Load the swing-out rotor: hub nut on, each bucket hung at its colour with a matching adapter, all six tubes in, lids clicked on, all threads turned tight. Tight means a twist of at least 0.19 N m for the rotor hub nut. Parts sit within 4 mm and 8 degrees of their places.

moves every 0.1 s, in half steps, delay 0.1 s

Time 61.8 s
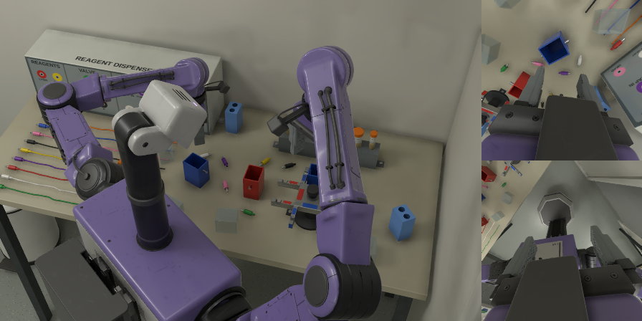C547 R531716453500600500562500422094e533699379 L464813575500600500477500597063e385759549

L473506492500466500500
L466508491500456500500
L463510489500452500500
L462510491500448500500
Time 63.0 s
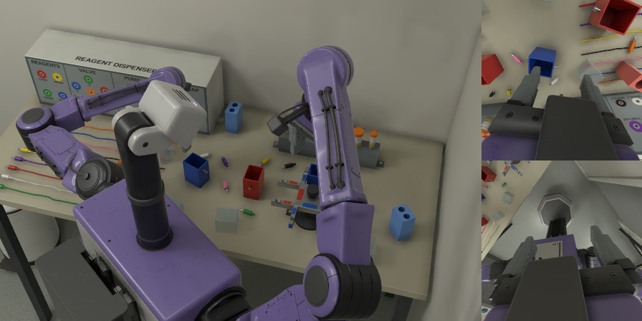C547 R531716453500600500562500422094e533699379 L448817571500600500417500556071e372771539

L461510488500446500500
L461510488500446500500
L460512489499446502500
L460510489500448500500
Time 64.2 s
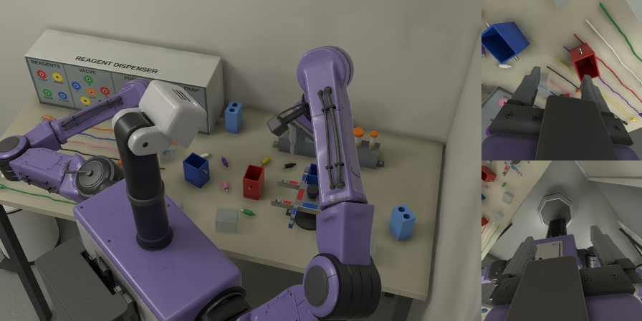C547 R531716453500600500562500422094e533699379 L429823566501600500405501470071e359778521

L460510489499448502500
L461510488499448502500
L461510488500448500500e483508457
L461510488500448500500
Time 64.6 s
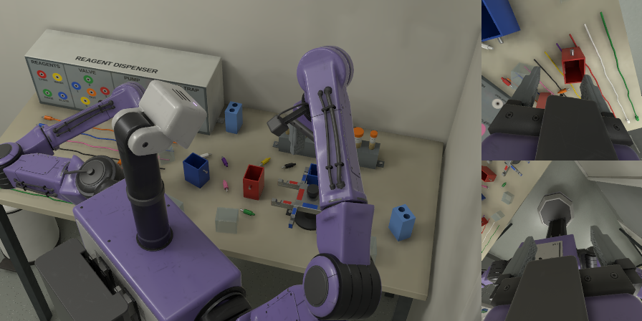C547 R531716453500600500562500422094e533699379 L423824564500600500417500445071e356778515

L465508490500454500500
L472508491500462500500
L481504495
L490502497500486500500
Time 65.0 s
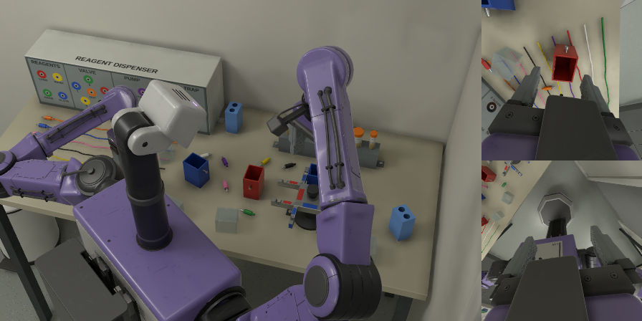C547 R531716453500600500562500422094e533699379 L419825563501600500430500429071e354779510

hold
hold
hold
hold
L501526498
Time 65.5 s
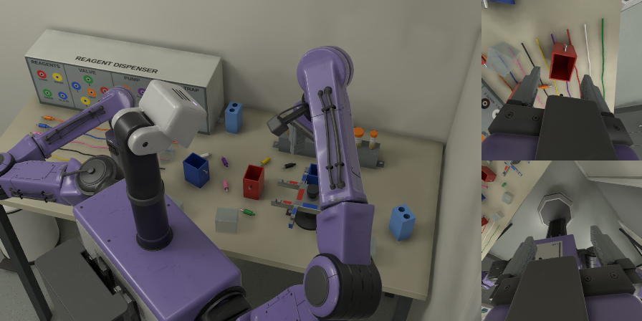C547 R531716453500600500562500422094e533699379 L418825563501600500433500426071e354779508

L502552497500500503500
L502574497
L501576498e505526494
L501556498
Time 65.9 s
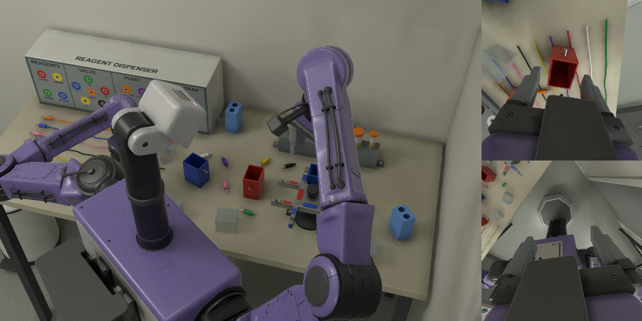C547 R531716453500600500562500422094e533699379 L418833562500600500433500426071e354780508

hold
hold
hold
hold
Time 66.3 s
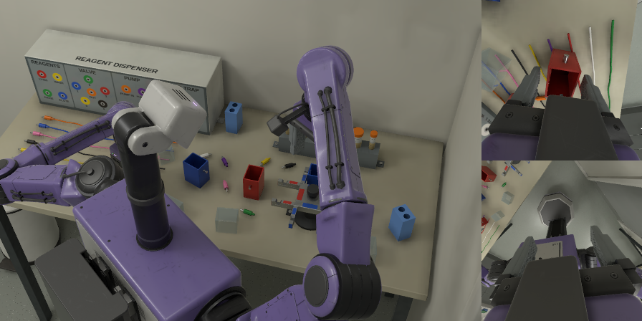C547 R531716453500600500562500422094e533699379 L418838562499600500433500426071e355783508

L500500500500500500468
hold
hold
hold
hold
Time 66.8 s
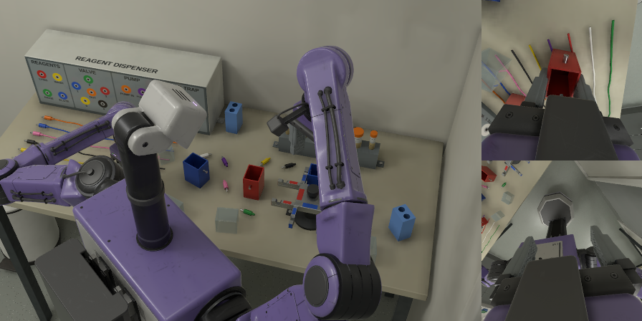C547 R531716453500600500562500422094e533699379 L418838562499600500433500426046e355783508

hold
L500472500500500500490
L500440500
L500402500
L506380499500502500500e495462519
L525376497500508500500
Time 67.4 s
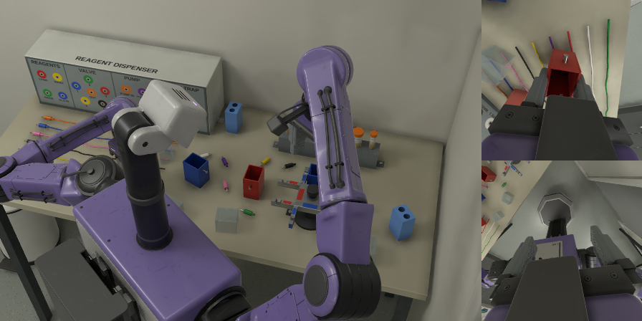C547 R531716454500600500562500422094e533699379 L418832562500600500433500426046e354780508

L552388495500516500500
L589420490500528500500
L621454485500536500500
L642480481500542500500
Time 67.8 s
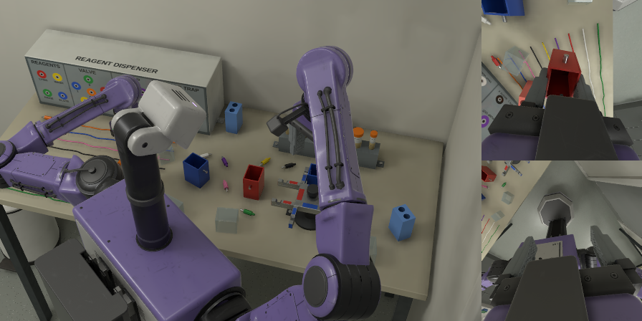C547 R531716453500600500562500422094e533699379 L424814562500600500428500430046e355773516

L650494477500544500500
L652498474500546500500
L652498471501546498500
L650498469500548497500
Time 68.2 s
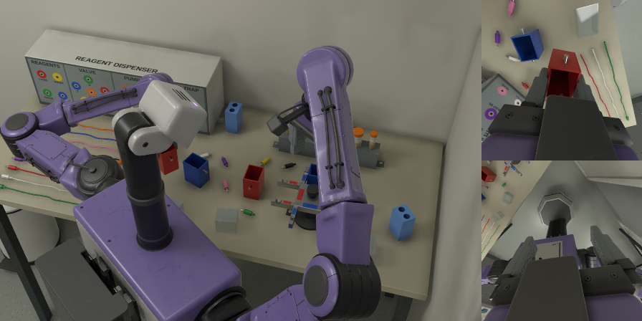C547 R531716454500600500562500422094e533699379 L449812558499600500413499451046e371766539

L651498468500548497500
L650498467500548497500
L651500465501546498500
L651500462501546498500
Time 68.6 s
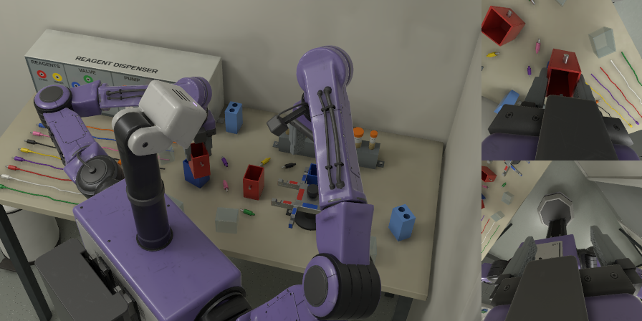C547 R531716454500600500562500422094e533699379 L469812554499600500404499472046e386760550

L651500462501546498500
L650500459501546498500
L650500457501546498500e655480516
L648502455500546497500e653492505
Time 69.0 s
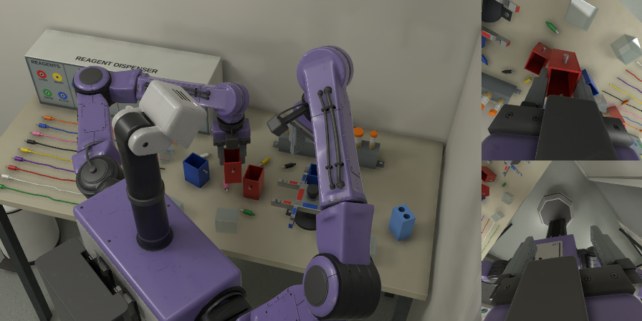C547 R531716454500600500562500422094e533699379 L495812547499600500400499499046e415752558

L645502456500546497500
L627502460500542497500
L605502465500534497500
L568500477501522498500
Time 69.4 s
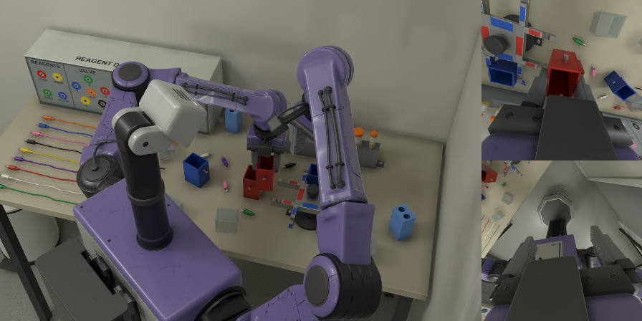C547 R531716454500600500562500422094e533699378 L516813541499600500403499522046e436752557

hold
hold
hold
L502500501
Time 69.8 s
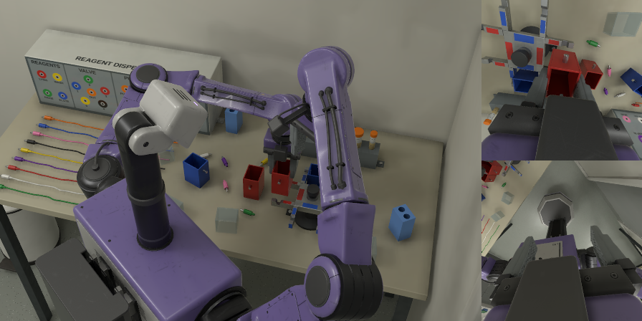C547 R531716453500600500562500422094e533699378 L522813538500600500404500529046e441752556

hold
L500502500
L500518500
L497538500
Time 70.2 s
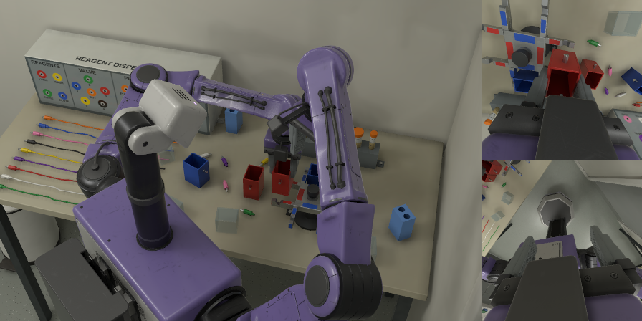C547 R531716453500600500562500422094e533699378 L523813539500600501404500529046e441752556

L497564500498498499500e503536502
L497578500e499544504
L500580500
L500572500500500500500
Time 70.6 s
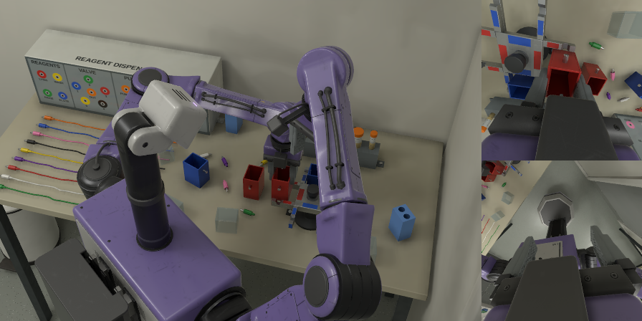C547 R531716453500600500562500422094e533699379 L522821539500600500404500529046e441756556

L498560499
L498548499
L500530500
L500516500500500500512
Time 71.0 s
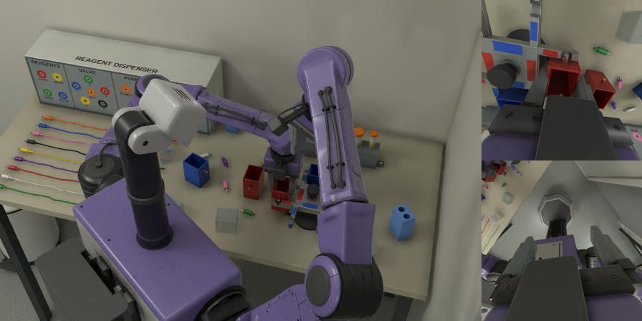C547 R531716453500600500562500422094e533699378 L522831539500600500404500529046e442761556

hold
hold
hold
hold
hold
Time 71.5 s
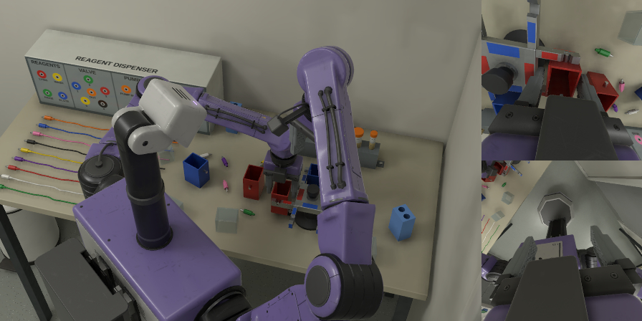C547 R531716453500600500562500422094e533699378 L522833539500600500404500529058e442761556

L500472500
L495444504e485478503
L476428522e463472509
L451434543500502500513e439480513
L426462569
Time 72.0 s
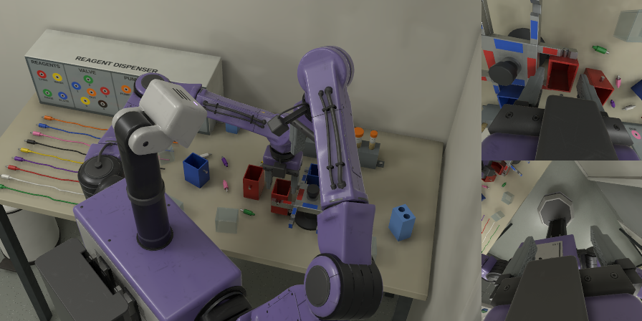C547 R532716453500600500562500422094e533699378 L522828539500600500404500529058e440759556

L411492585500504500500
L412512584
L425518571
L450514545
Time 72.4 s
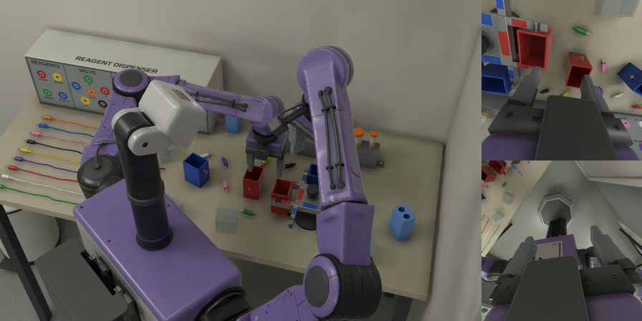C547 R531716453500600500562500422094e533699379 L510823551501600500405500530071e427758559

L474508523
hold
L498502503
hold
